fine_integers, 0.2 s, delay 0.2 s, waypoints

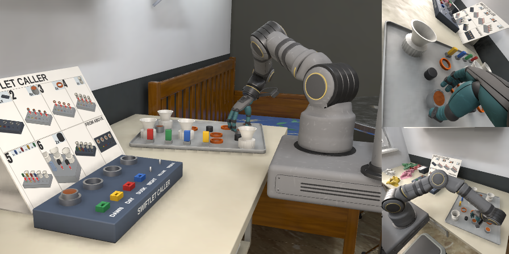R 346 -362 35, 0 0 -100, 65 76 0, 44, tips 13 11 105, 20 68 106, 6 68 105. Base. Camera 73 1064 395, 30 -92 -24, -95 -31 1
34576,-36224,3548,-10828,-29488,-37,4428,1301,1089,10486,2042,6794,10569,553,6760,10522,0,0,0

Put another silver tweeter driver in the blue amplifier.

34553,-36251,2611,-10849,-29492,1,2743,1307,1952,10489,2042,5821,10569,551,5886,10518,2,17,0
